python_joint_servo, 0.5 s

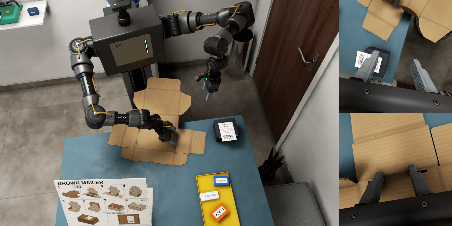R joints 75 6 -103 87 -41 -21 -84, 523 98 17, 24 49 -84, 90 -43 0, 48. L joints 127 49 -113 115 -72 27 59, 476 292 302, 4 -22 -97, -99 14 -8, 60. Torso joints 802. Base. Camera 1265 -56 1489, -53 10 -84, 29 95 -7
right.servo_j([1.308, 0.102, -1.800, 1.527, -0.711, -0.372, -1.461])
right.gripper.move(0.048)
left.servo_j([2.210, 0.861, -1.965, 2.016, -1.254, 0.463, 1.037])
left.gripper.move(0.060)
torso.move(0.802)
base.move(0.000, 0.000, 0.000)

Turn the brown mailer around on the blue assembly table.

right.servo_j([1.288, 0.095, -1.761, 1.533, -0.815, -0.601, -1.101])
right.gripper.move(0.040)
